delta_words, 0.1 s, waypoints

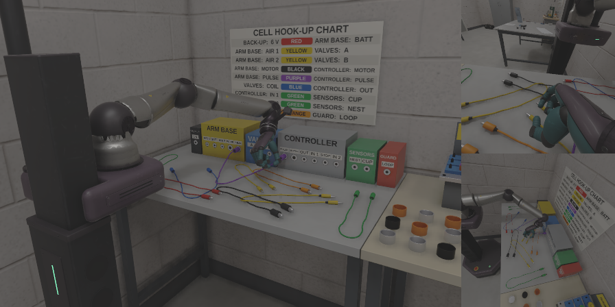R 131 437 1225, 32 87 -37, -75 0 -66, 9, tips 17 30 106, 17 64 108, 7 44 74, -10 40 66, -21 39 59. Base. Camera 509, -1 29 96, 100 4 0

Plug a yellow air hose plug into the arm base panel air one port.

R down 47 tipaway 0 open 1t499500500i499500500m500500500r500500500l500500500 B500501500
